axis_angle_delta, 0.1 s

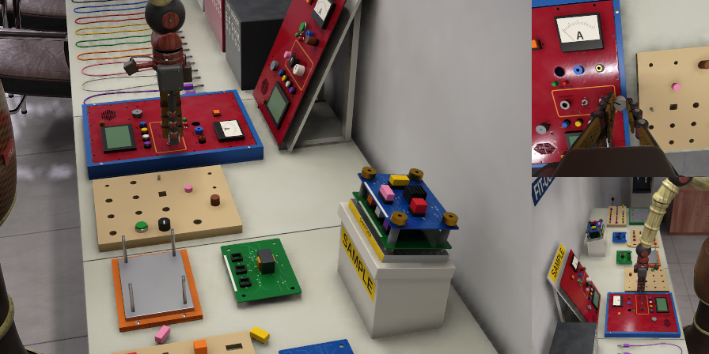R 500 201 909, 0 0 -100, 22 -98 0, 21. Base. Camera 736 -1279 1744, -2 84 -54, 100 3 1

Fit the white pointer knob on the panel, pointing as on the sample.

position: -0.3 0.7 0.0; rotation: -0.01 0.01 -1.00 9.0; gripper: 0.0
base: 0.0 0.0 0.0
